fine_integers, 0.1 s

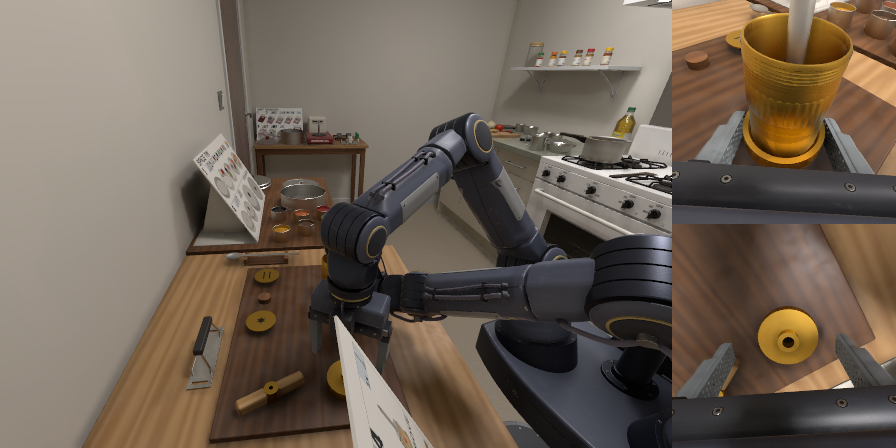R 529 -151 912, -1 0 -100, -73 69 0, 98. L 465 -366 868, 42 -80 -43, -88 -47 0, 73. Base. Camera 695 186 1323, -34 -84 -43, -93 37 2
52950,-15124,91163,12397,-28787,28,9802,46486,-36628,86801,19421,-11684,12289,7344,0,0,0

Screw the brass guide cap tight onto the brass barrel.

53141,-14498,90029,13453,-28399,-24,9802,46503,-36616,86807,19428,-11681,12298,6361,6,0,1
